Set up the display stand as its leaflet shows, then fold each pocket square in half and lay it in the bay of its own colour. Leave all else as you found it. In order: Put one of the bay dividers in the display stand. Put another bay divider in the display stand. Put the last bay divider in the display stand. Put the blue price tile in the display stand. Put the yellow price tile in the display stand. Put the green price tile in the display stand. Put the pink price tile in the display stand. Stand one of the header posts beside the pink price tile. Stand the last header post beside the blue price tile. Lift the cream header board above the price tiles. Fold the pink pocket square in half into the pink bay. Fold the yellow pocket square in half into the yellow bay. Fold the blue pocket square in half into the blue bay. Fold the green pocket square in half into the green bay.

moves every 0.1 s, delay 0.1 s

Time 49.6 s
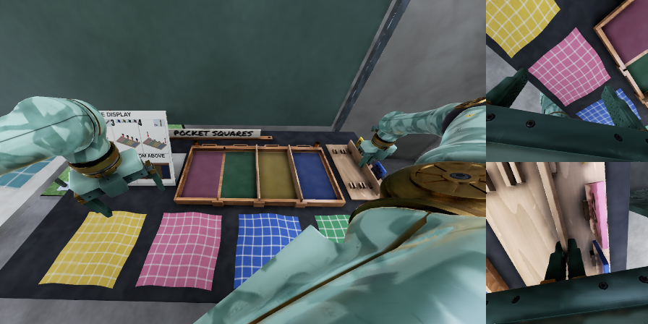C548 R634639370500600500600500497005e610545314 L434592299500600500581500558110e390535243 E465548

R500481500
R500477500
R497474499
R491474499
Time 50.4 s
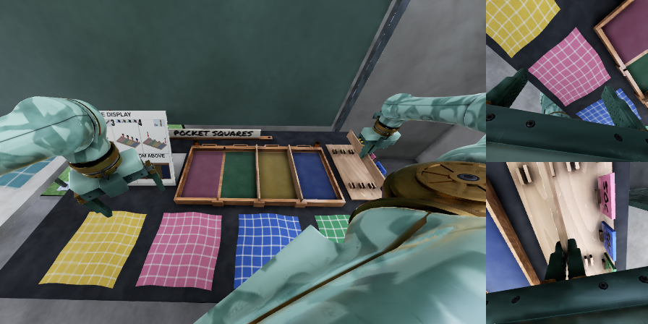C548 R623623369500600500600500497005e617536305 L434592300500600500581500558110e390535243 E465548

R455496495
R456497495500500500500
R456497496
R455498497
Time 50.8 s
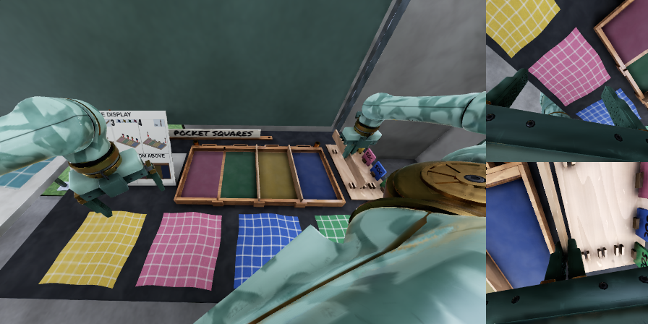C548 R604622367500600501600500497005e618536303 L434592300500600500581500558110e390535243 E465548

R456499497
R455500497
R455500498
R456500499
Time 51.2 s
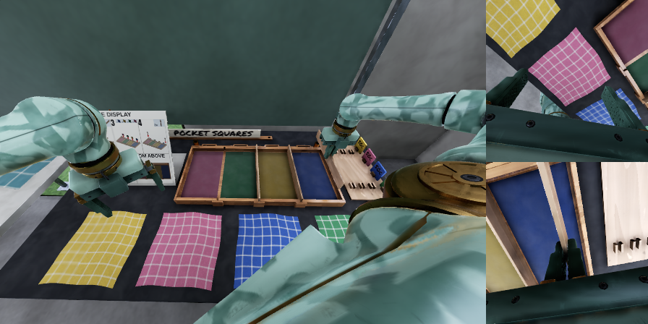C548 R584622366500600500600500497005e615537307 L434592300500600500581500558110e390535243 E465548

R456500498
R455499498501500500500
R455499498
R456500498
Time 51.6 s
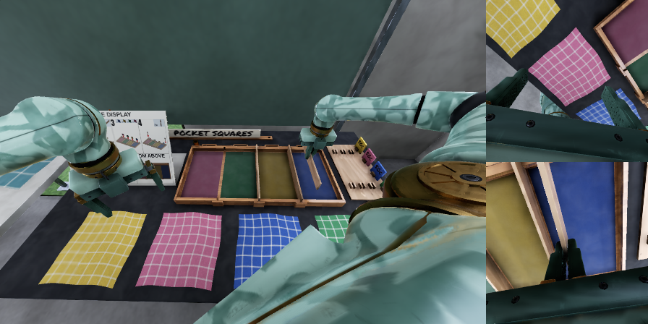C548 R566622365500600500600500497005e610541314 L434592299500600500581500558110e390535243 E465548

R456500498
R455499498
R455499498
R455500498e474508520
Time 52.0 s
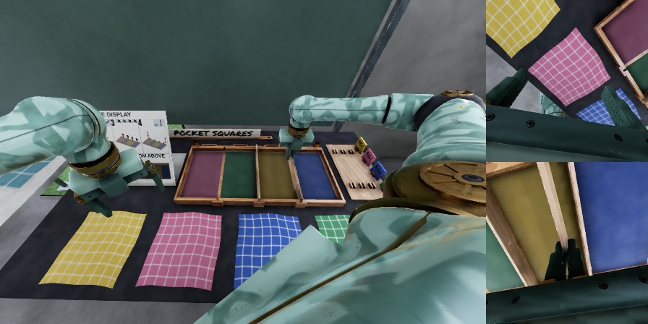C548 R544622364500600500600500497005e602546323 L434592299500600500581500558110e390535243 E465548

R455500498
R456499498501500501500
R456500498
R455499498
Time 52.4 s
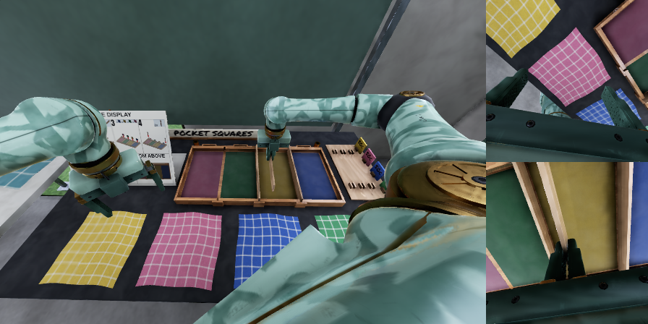C548 R525622363500600500600500497005e589550331 L434592300500600500581500558110e390535243 E465548

R455499498
R456500498
R456500498
R456500497
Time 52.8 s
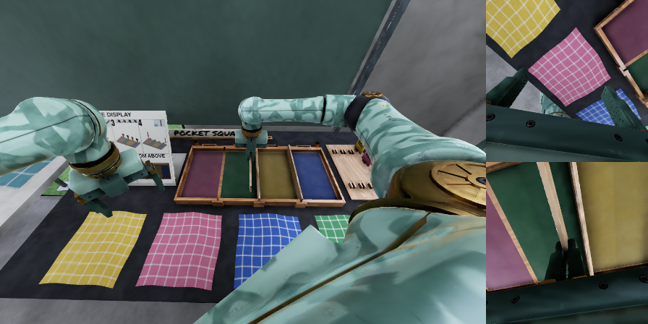C548 R507622363500600500600500497005e574554338 L434592300500600500581500558110e390535243 E465548

R456500497
R458501498501500500500
R463505499
R468509499
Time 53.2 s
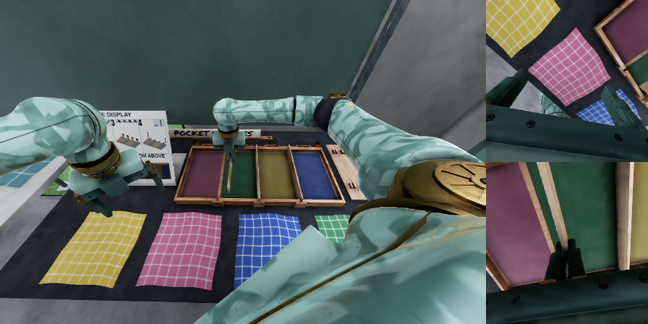C548 R486623362500600500600500497005e556556341 L434592300500600500581500558110e390535243 E465548

R477512499
R486514499
R493514500
R497512500
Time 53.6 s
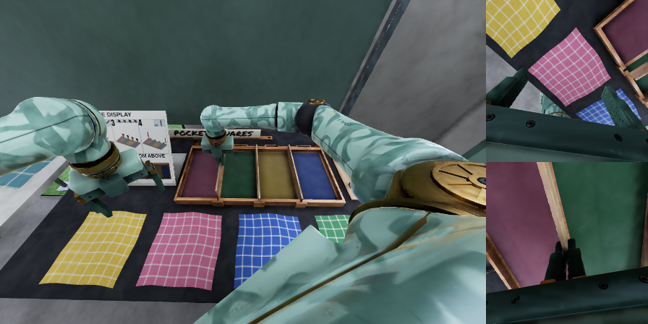C548 R477629361500600500600500497005e545560340 L434592300500600500581500558110e390535243 E465548

R500509499
R501506499
hold
R500500500
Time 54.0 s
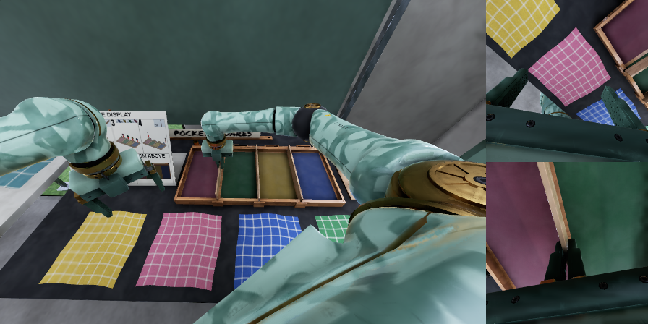C548 R477633361500600500600500497005e543562339 L434592300500600500581500558110e390535243 E465548

hold
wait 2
R501501499
R501503499
R500504500
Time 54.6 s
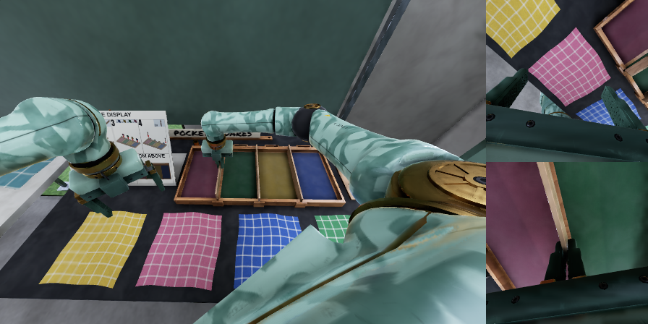C548 R477633362500600500600500497005e543562339 L434592300500600500581500558110e390535243 E465548

R500504500
R500503499
R500503499
R500503500
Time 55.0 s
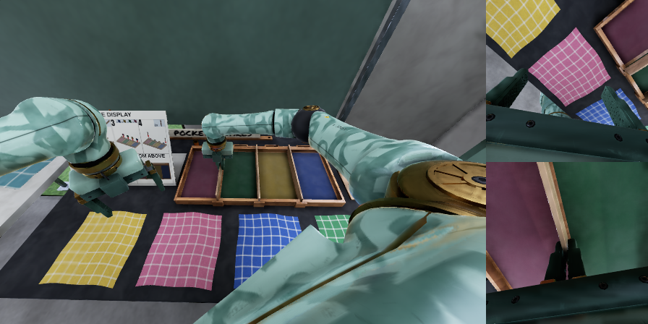C548 R477635362500600500600500497005e543563339 L434592300500600500581500558110e390535243 E465548

R500503500
R500503500
R500504499
R500505499
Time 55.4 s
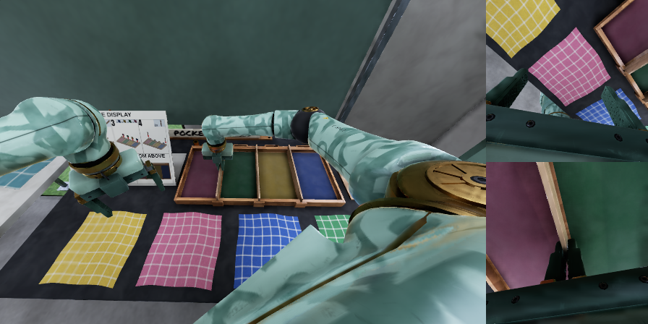C548 R477637362500600501600500497005e543564339 L434592300500600500581500558110e390535243 E465548

R500505499
R500505500
R500500500500500500500
R500500500499500500500
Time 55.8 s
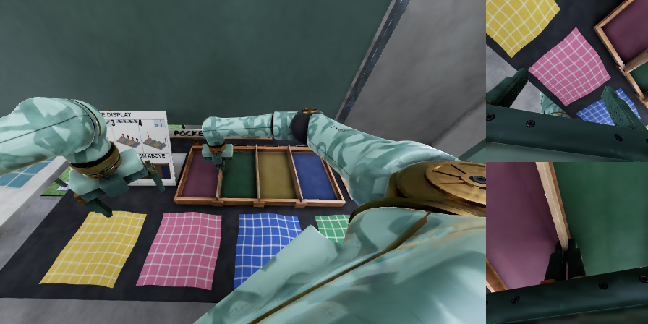C548 R476638362500600501600500497005e542565339 L434592300500600500581500558110e389535243 E465548

hold
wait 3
R500500499
R501500499
R501500498
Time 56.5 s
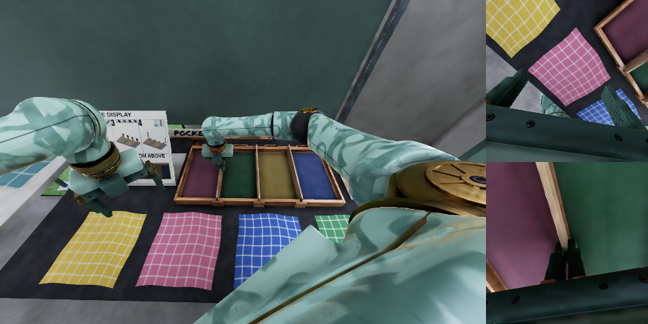C548 R477638362500600501600500497005e542565338 L434592300500600500581500558110e390535243 E465548

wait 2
R501500499
hold
R501500499499501500500
hold
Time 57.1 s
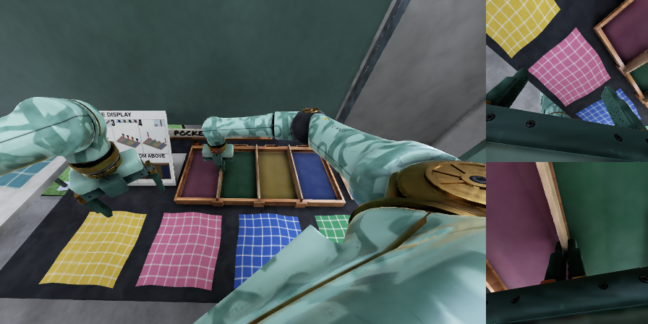C548 R477638361500600501600500497005e543565338 L434592300500600500581500558110e390535243 E465548

hold
R500499499498500500500
R500498499
R500497499497500500500
R500497500497500500500
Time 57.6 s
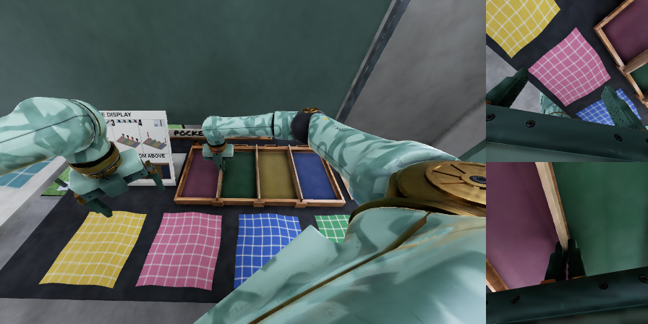C548 R477637361500600499600500497005e543565338 L434592300500600500581500558110e390535243 E465548

R500496499
R501496499499500500500
R501498500
hold
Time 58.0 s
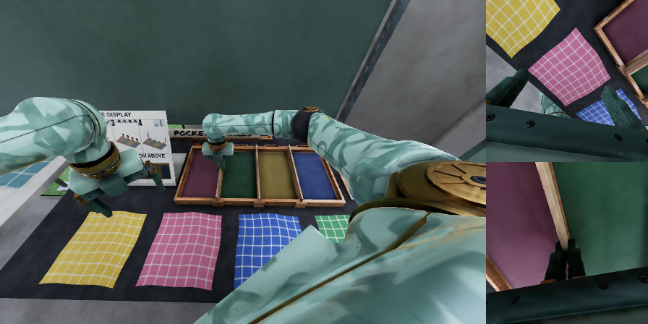C548 R477636361500600496600500497005e543564339 L434592300500600500581500558110e390535243 E465548

hold
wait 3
R500501499499500500500
R500503500
R500504500
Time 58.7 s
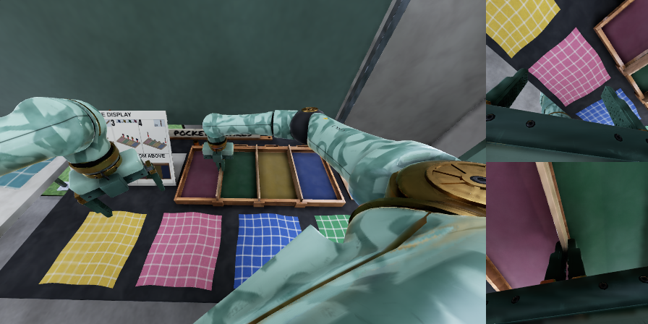C548 R477637361500600495600500497005e542564338 L434592300500600500581500558110e390535243 E465548

R500504499
R500503499499500500500
R500503499
R500504499
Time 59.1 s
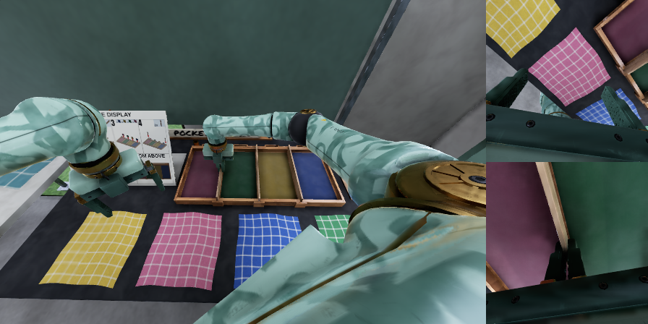C548 R477639361500600494600500497005e542565338 L434592300500600500581500558110e390535243 E465548

R500504500
R500504500
R500503499
R500503499
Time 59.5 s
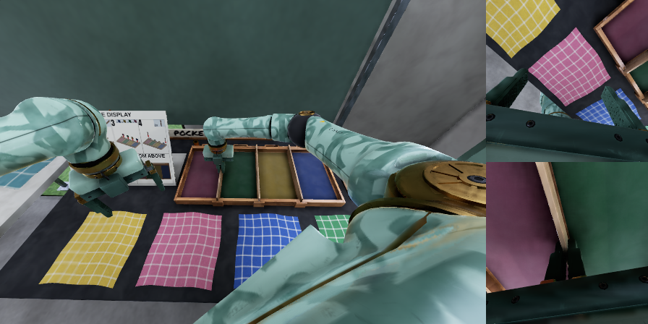C548 R477640361500600494600500497005e541566338 L434592300500600500581500558110e390535243 E465548

hold
hold
R500500500
hold
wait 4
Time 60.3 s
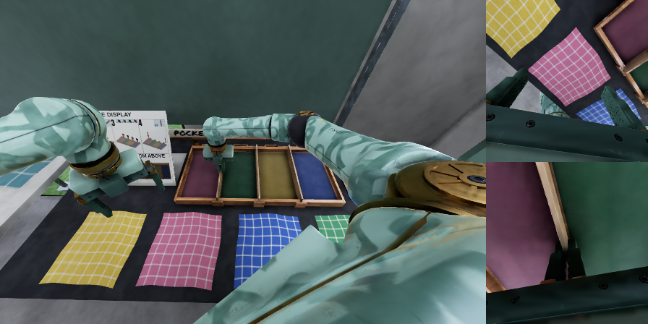C548 R477640361500600494600500497005e541566338 L434592300500600500581500558110e390535243 E465548

hold
hold
hold
R500499500500500500519
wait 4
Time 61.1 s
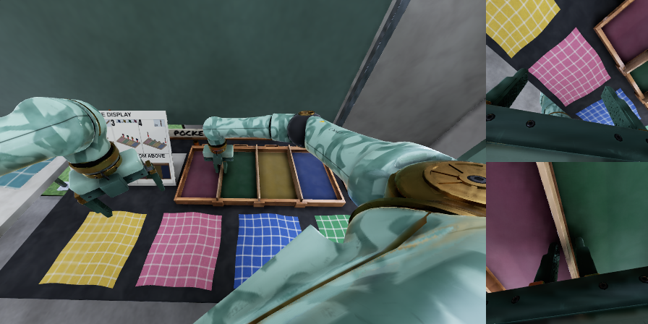C548 R477640361500600494600500497024e541566338 L434592300500600500581500558110e390535243 E465548

hold
hold
R501495499
R501488499501500500500
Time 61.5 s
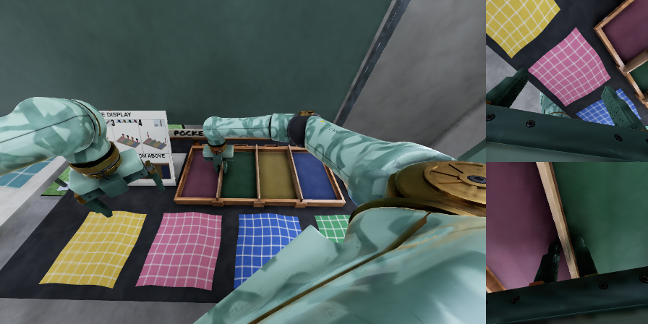C548 R477640361500600494600500497024e541566338 L434592300500600500581500558110e390535243 E465548

R501479500502500500500
R501472500502500500500
R503469501502500500500
R504469501
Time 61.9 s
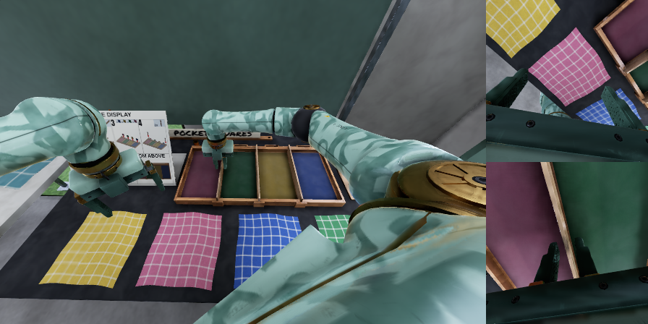C548 R477632361500600496600500497024e544562339 L434592300500600500581500558110e390535243 E465548

R507469503502500500500
R508471503502500499500
R508477503502500499500
R506483502
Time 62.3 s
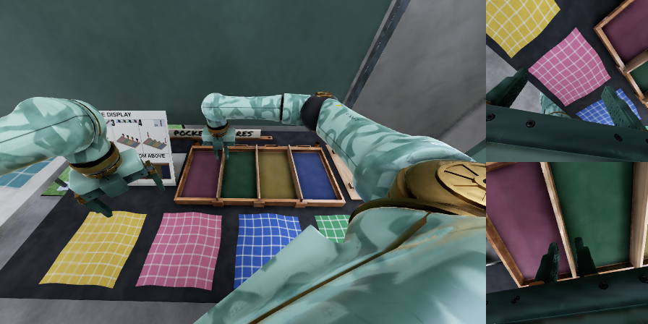C548 R479618362500600499600500497024e548555341 L434592300500600500581500558110e390535243 E465548

R503491501
R501497500
hold
hold
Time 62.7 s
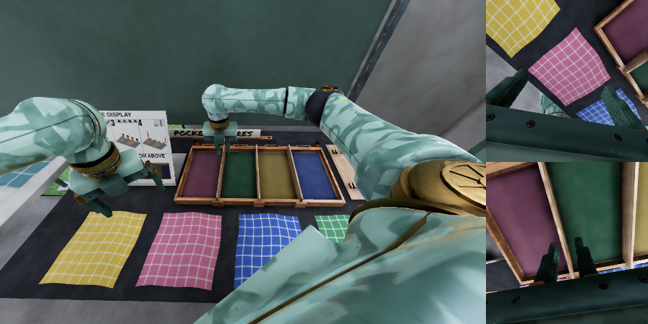C548 R481614363500600500600500497024e550552342 L434592300500600500581500558110e390535243 E465548

B500499501
B496495509
B490488524
B483480541
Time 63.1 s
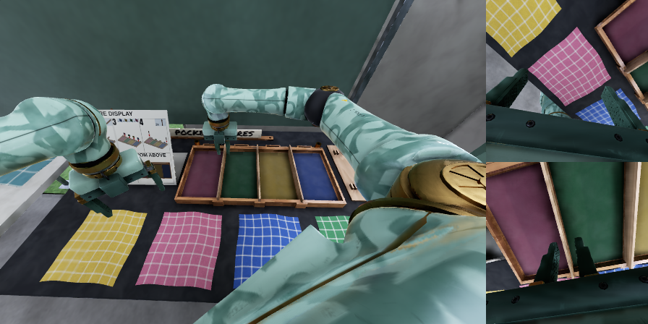C548 R481614363500600500600500497024e550552341 L434592299500600500581500558110e390535244 E465548

B479473553
B476468561
B475466564
B476468561
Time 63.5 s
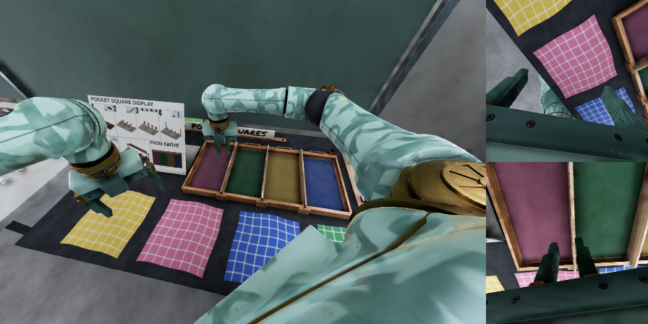C548 R481614363500600500600500497024e550552342 L434592300500600500581500558110e390535243 E465548

B479472554
B484479541
B490488525
hold
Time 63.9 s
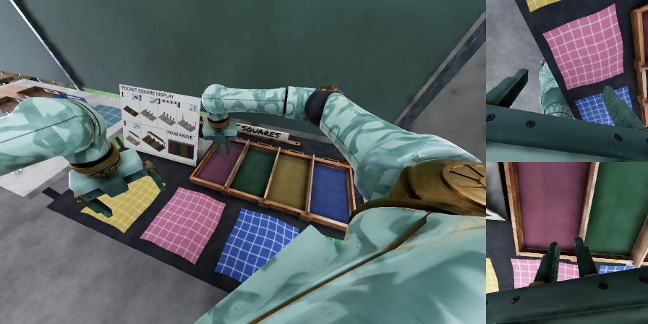C548 R481614363500600500600500497024e549552342 L434592300500600500581500558110e389535243 E465548

hold
hold
hold
hold
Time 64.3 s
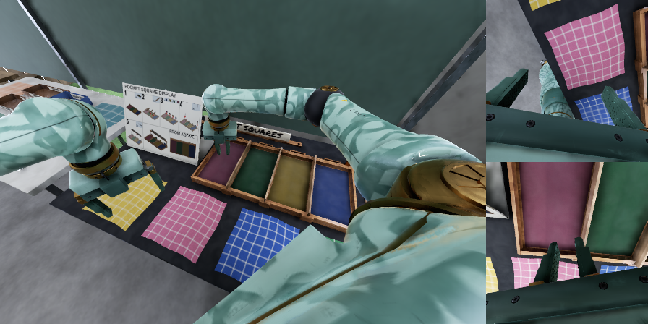C548 R481614363500600500600500497024e550552342 L434592300500600500581500558110e390535243 E465548

hold
hold
R502500499
R506499498
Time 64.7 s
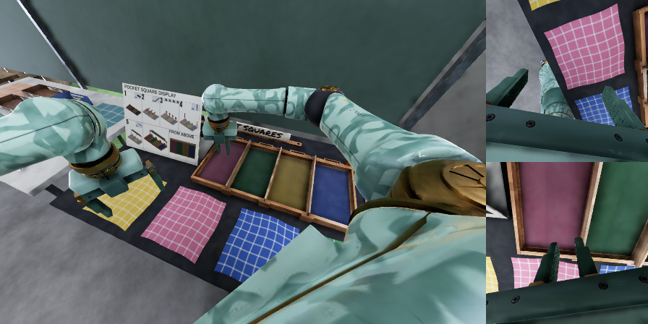C548 R481614363500600500600500497024e550552342 L434592300500600500581500558110e390535243 E465548

R510499497500501500500
R514500495
R520500493500501500500
R525500492500502500500
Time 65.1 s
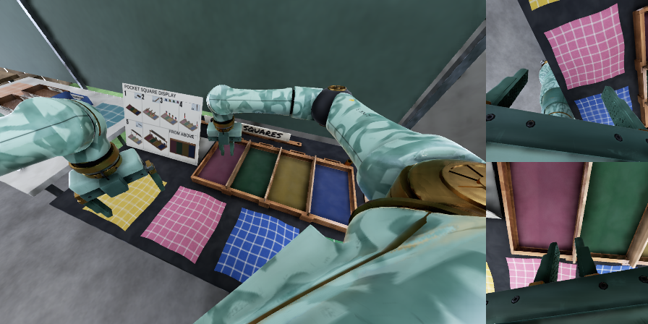C548 R486614361500600500600500496024e554552342 L434592300500600500581500558110e390535243 E465548

R530500491500502500500
R534500489499502500500
R539500487499503500500
R543500487500503500500
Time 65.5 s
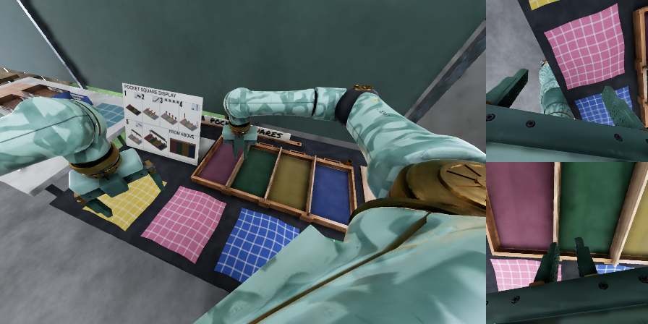C548 R500614357500600500600500493024e567551340 L434592300500600500581500558110e390535243 E465548

R545500486500503500500
R545500486499503500500
R545499486499503499500
R545500486499503499500
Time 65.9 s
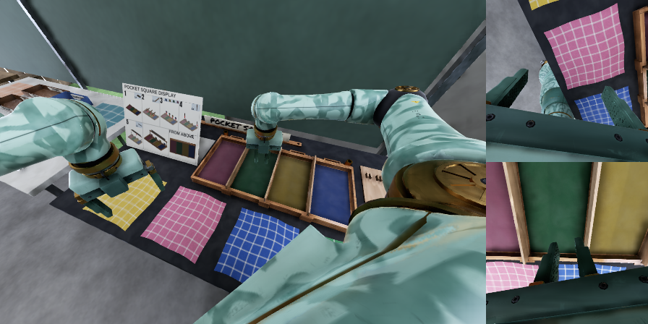C548 R519614351499600500599501488024e586549333 L434592300500600500581500558110e390535243 E465548

R545500486499503500500
R545500486500503500500
R545500486500503500500
R545500486499503499500
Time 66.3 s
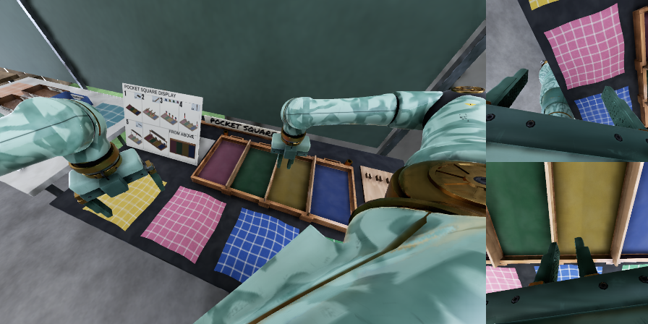C548 R539614345499600501599501484024e603544322 L434592300500600500581500558110e389535243 E465548

R545500486499502499500
R544500485499502500500
R545500485499503500500
R544500486500503500500e520486460
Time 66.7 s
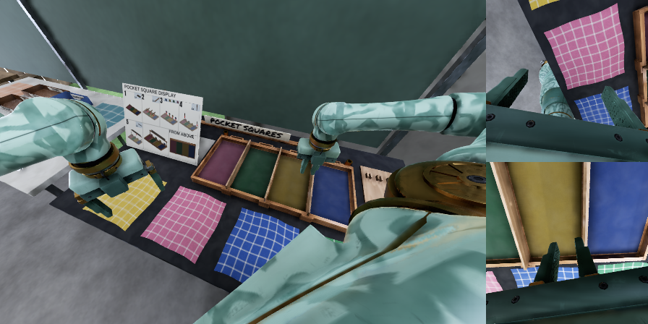C548 R556614340500600500598500481024e616537306 L434592300500600500581500558110e390535243 E465548

R545500486500503500500
R545500486500503500500
R545500486499503499500
R544500486499503499500e508491464
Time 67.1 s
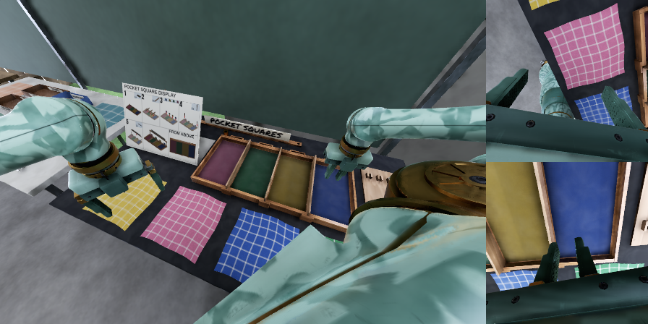C548 R579614334500600500597501476024e624530288 L434591300500600500581500558110e390535243 E465548

R544500486500503500500e507494461
R544500486500503500500e504495465
R545500486499503500500e502495468
R545500487500503500500e501497470
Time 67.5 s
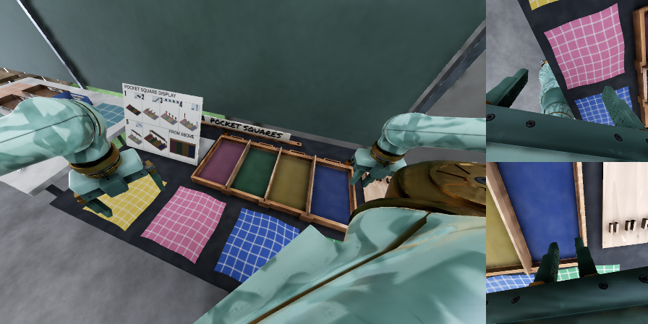C548 R598614328500600500596500471024e627526272 L434592300500600500581500558110e389535243 E465548

R544500486500503500500e500499472
R544500486499503499500e499500477
R545501487500503499500e499503480
R544502487500503500500e499505482
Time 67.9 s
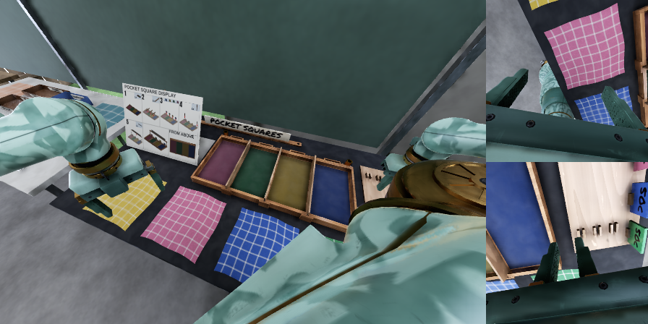C548 R618614322500600500594500467024e627526260 L434592300500600500581500558110e390535243 E465548

R544504488500502500500e499506487
R543507490e500510492
R539508493500501499500e501512496
R536509493e501511498
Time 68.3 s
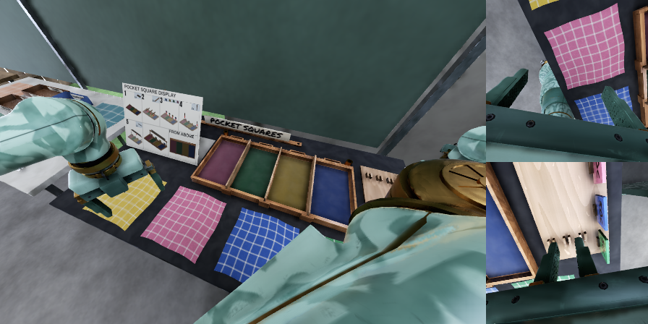C548 R637616317499600500594501465024e627529254 L434591300500600500581500558110e390535243 E465548

R531509494e501510500
R525507496e502511504
R520506497
R516505498
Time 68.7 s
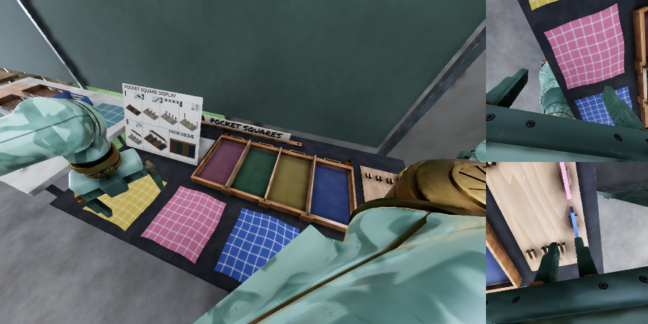C548 R649620315500600500593500464024e627534254 L434592300500600500581500558110e389535243 E465548

R511503499500500500500
R506501499
hold
hold
